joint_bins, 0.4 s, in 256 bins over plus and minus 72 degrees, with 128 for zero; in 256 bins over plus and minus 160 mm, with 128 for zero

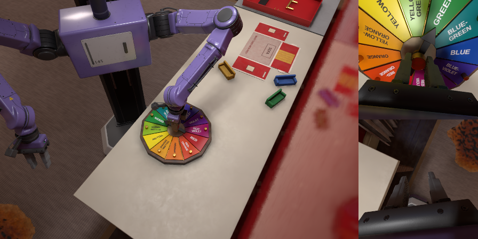R joints 163 36 0 124 92 37 52, 487 -340 155, 38 -9 -92, -22 -97 0, 41. L joints 124 48 40 124 78 70 -78, 408 204 70, 0 0 -100, -85 53 0, 29. Torso joints 712. Base. Camera 981 53 1029, -52 15 -84, 27 96 0

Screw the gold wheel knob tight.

128 128 128 128 128 128 128 111 130 126 126 128 130 126 83 1 128 128 128 128
